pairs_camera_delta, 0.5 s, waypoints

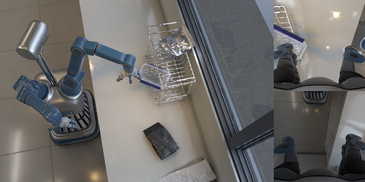R -436 207 1537, -3 40 92, 98 -17 11, 115, tips 0 -72 116, 15 70 117, -15 70 117. L -54 -91 1792, -3 40 92, -98 18 -11, 115, tips 0 72 116, 15 -71 117, -15 -71 117. Camera 1870, 3 -40 -92

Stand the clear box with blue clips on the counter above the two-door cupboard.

R: position x=+25 y=-2 z=+30 rotation rx=+8.3 ry=+15.1 rz=+16.5 grip=-11 thumb thumb_x=+0 thumb_y=+9 thumb_z=+0 index index_x=+0 index_y=-9 index_z=+0 middle middle_x=+0 middle_y=-9 middle_z=+0 | L: position x=+1 y=-16 z=+19 rotation rx=-2.1 ry=+8.7 rz=+0.6 grip=-12 thumb thumb_x=+0 thumb_y=-9 thumb_z=+0 index index_x=+0 index_y=+10 index_z=+0 middle middle_x=+0 middle_y=+10 middle_z=+0
